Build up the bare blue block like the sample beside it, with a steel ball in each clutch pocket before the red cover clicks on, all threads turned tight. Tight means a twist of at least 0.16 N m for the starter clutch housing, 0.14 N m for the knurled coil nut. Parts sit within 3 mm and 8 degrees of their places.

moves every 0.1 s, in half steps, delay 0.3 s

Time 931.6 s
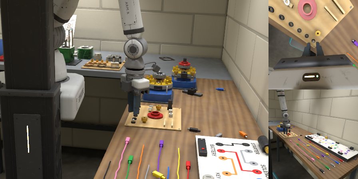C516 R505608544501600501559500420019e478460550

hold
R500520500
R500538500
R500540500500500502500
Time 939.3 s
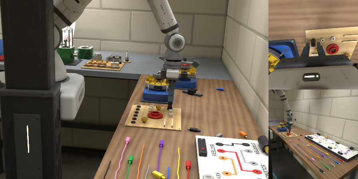C516 R541608583500600500489500401025e492471574

hold
hold
R500500500500500500474
hold
hold
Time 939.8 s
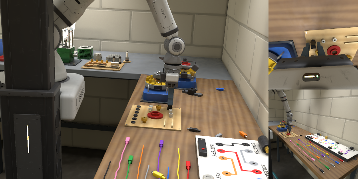C516 R541610583500600500489500401025e493472574

hold
hold
hold
hold
hold
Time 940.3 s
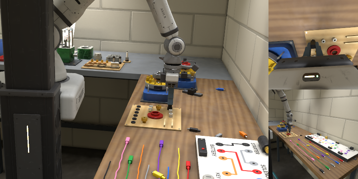C516 R541610583500600500489500401015e493472574

R498472514
R495444530
R491424557
R486424577
R486426589
R484430593500502500500
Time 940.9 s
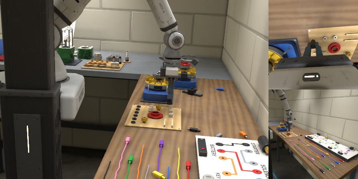C516 R540601589500600500489500401015e487467577

R483434595
R483438599
R484444603
R482452602
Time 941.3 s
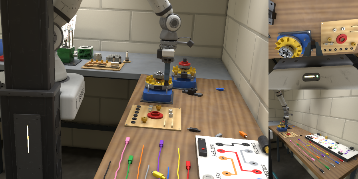C516 R537587607501600500488500401015e477461583

R484472593
R488492575
R493514547
R497524522
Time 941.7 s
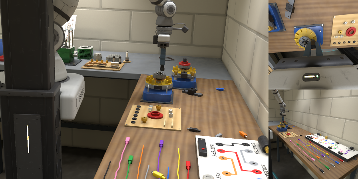C516 R533577627500600500488500401015e471460590

R499520506
hold
hold
hold
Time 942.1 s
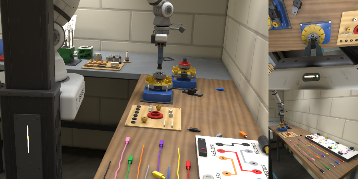C516 R532581634500600500488500401015e473462594

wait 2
R500502500500502500500
R500504500
R500508500
R500510500
R498512500
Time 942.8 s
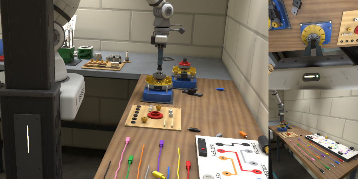C516 R532582634500600500487500401015e473462595

R498512500
R500514500
R500512500
R500512500
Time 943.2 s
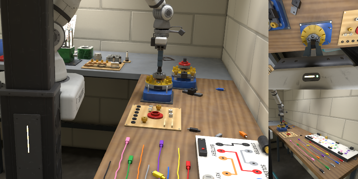C516 R532584634500600500487500401015e474463595

R500512500
R500512500
R500512500
hold
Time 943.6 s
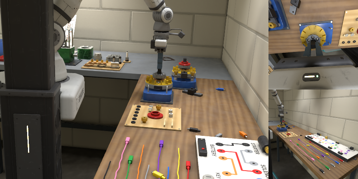C516 R532586634500600500487500401015e475464596

hold
R500502500
hold
hold
R500502500500500500510
R500502500500500500506
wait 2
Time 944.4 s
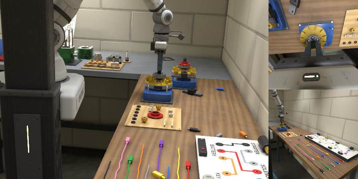C516 R532588634500600500487500401015e476465596

hold
hold
hold
hold
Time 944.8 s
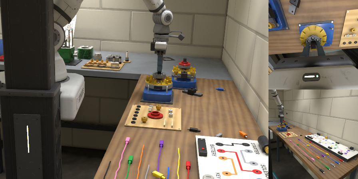C516 R532588634500600500487500401025e476465597

R500468500500500500523
R499440494
R495438467
R492466432
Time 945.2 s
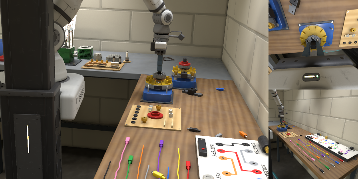C516 R532587634500600500487500401021e475464596

R492500406
R490522395
R489536391
R489542391
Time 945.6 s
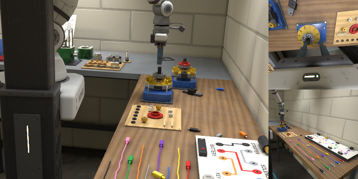C516 R531579623500600501487501401044e470458588

R489544391
R488544393
R488546393
R488548393
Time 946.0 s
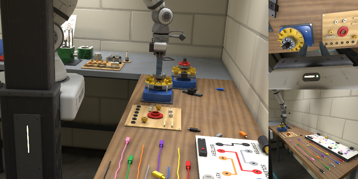C516 R529587601500600501487501401044e472457580

R490550395
R489550399
R491548414
R493544430
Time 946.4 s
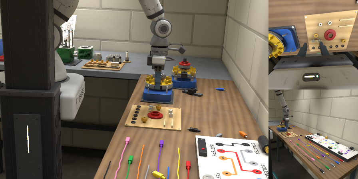C516 R527596579500600501487501401044e477459571

R495536453
R497528469
R498516486
hold
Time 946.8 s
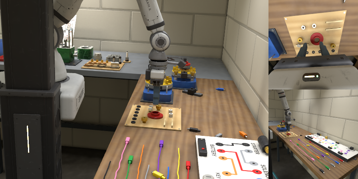C516 R526605565500600501487501401044e484463563

hold
hold
hold
R500518500
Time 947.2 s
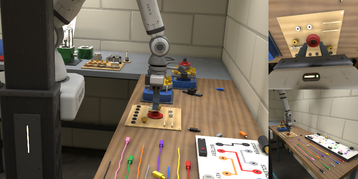C516 R525607563500600500487500401044e486465562

R500536500
R500540500
R500526500
R500512500
hold
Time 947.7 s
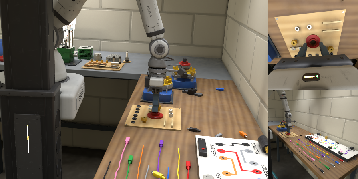C516 R525612563500600500487500401044e490468562

hold
hold
R500500500500500500478
R500500500
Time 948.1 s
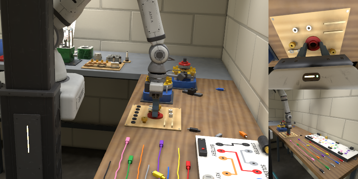C516 R525614563500600500487500401044e491469562

hold
hold
hold
hold
hold
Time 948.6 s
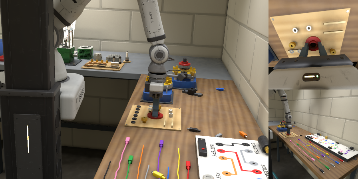C516 R525614563500600500487500401033e491469562

hold
R499470504
R502440514
R503422543
R507428574
R510434593
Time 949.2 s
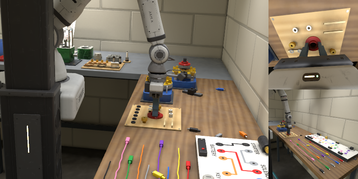C516 R526611563500600500487500401032e487466563

R511440599
R511442599
R511446601
R510448603
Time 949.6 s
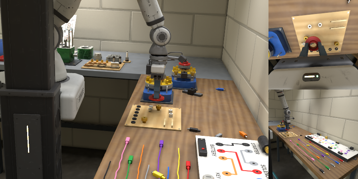C516 R527597578500600500487500401032e477459571

R510450603
R512452605
R512456605
R512464607
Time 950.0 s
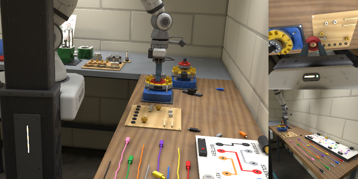C516 R529586598500600500487500401032e471457579

R512470607
R509484597
R508500578
R505516547
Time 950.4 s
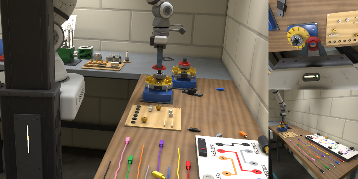C516 R531578619500600500487500401032e469458588

R505524523
R501518506
R500508502
hold
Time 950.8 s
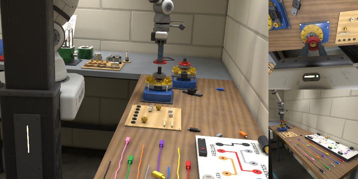C516 R532578633500600500487500401032e472461594

hold
hold
R500500498
R500502498
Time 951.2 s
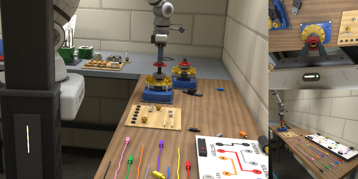C516 R532580634500600500487500401032e472462594

R500506500
R500510500
R500512500
R500512500
R500512500
R498512500
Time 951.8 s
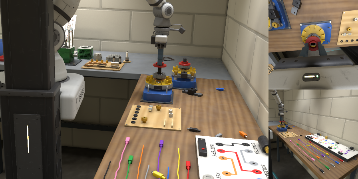C516 R532582634500600500487500401032e473463595

R498512500
R500512500
R500512500
R500512500
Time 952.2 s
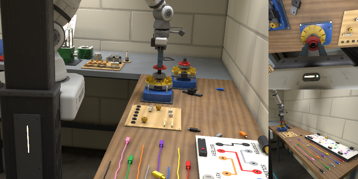C516 R532584634500600500487500401032e474463595

R500512500
R500512500
R500512500
R500512500
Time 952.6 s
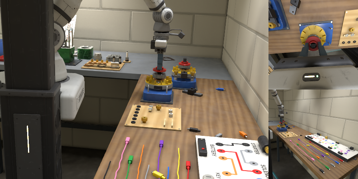C516 R532587634500600500487500401032e475465596

R500512500
R500510500
R500500500
hold
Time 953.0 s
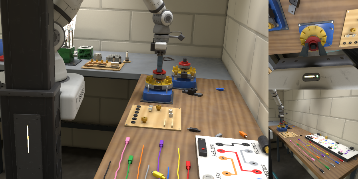C516 R532589634500600500487500401032e477466597

hold
hold
hold
hold
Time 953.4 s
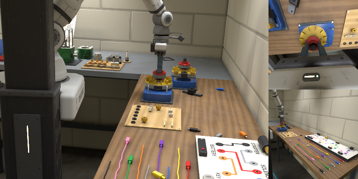C516 R532590634500600500487500401032e477466597

R500504500
R500512500
R500518500
R498522500
R500522500
R500522500500498502500
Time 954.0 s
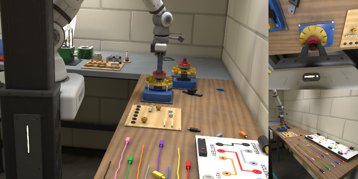C516 R532590634500600501487501401032e477466597

hold
hold
R500506500
R500496500
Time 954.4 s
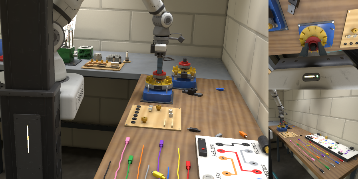C516 R532590634500600501487501401032e477466597

R500494500500500500500
hold
hold
R500498500
hold
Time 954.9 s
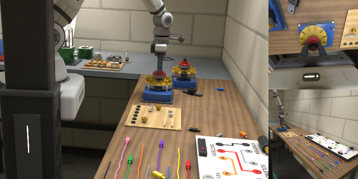C516 R532590634500600501487501401032e477466597

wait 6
R500500500500500500510
R500500500500500500506
hold
hold
hold
hold
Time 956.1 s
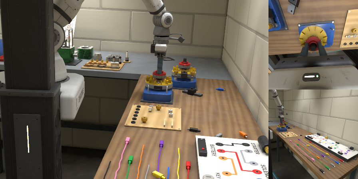C516 R532590634500600501487501401038e477466597

R498468500
R499436496
R503420478
R505436452
R511472427
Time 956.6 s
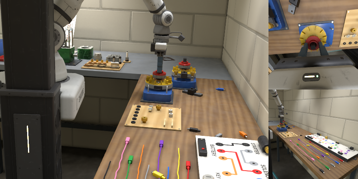C516 R532585634500600501487501401038e474463595

R512508407
R513534401
R515542401
R513546403
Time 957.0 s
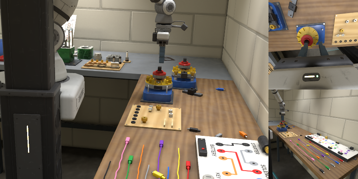C516 R534578621500600501487501401038e471459587

R513550405
R512554407
R512556409
R512558411
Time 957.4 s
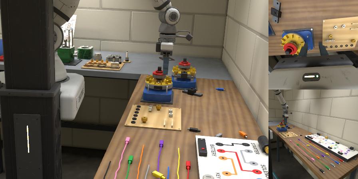C516 R537587601500600501487501401038e477460580

R512560413
R510556425
R509548441
R506538462
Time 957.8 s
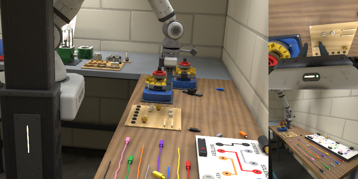C516 R539599583500600501487501401038e485465573

R504530476
R502516490
hold
hold
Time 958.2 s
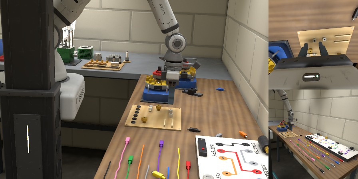C516 R541607574500600501487501401038e491470569

R500500500
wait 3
R500512500500500500485
R500526502
R500534502
